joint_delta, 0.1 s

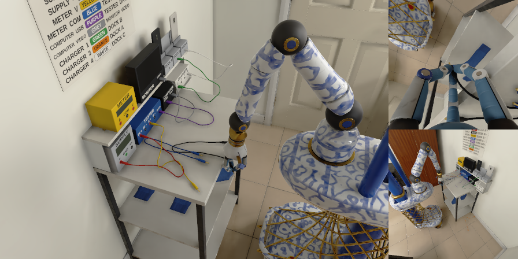R joints -14 33 5 131 -19 13 36, 396 103 784, 7 -1 -100, 100 1 7, 6, tips 0 -10 146, 9 5 146, -11 6 147. Torso joints 515. Base. Camera 180 912 1749, 31 -67 -67, -92 -38 -4

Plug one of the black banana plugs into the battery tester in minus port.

R496493499502503507504494t500504498i493497496m508496496 B500500500
